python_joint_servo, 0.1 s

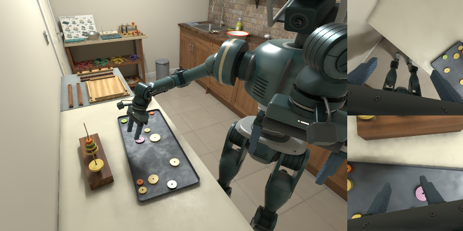R joints -23 55 28 114 -127 82 20, 366 -498 104, 35 -9 -93, -26 -96 -1, 59. L joints 122 21 -100 80 -61 97 -122, 474 81 404, 0 0 -100, 0 -100 0, 110. Torso joints 494. Base. Camera 807 68 690, -65 -49 -57, -60 80 0
right.servo_j([-0.408, 0.954, 0.484, 1.985, -2.210, 1.437, 0.346])
right.gripper.move(0.059)
left.servo_j([2.134, 0.372, -1.748, 1.398, -1.061, 1.697, -2.129])
left.gripper.move(0.110)
torso.move(0.494)
base.move(0.000, 0.000, 0.000)

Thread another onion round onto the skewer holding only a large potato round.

right.servo_j([-0.585, 0.833, 0.640, 2.024, -2.244, 1.384, 0.273])
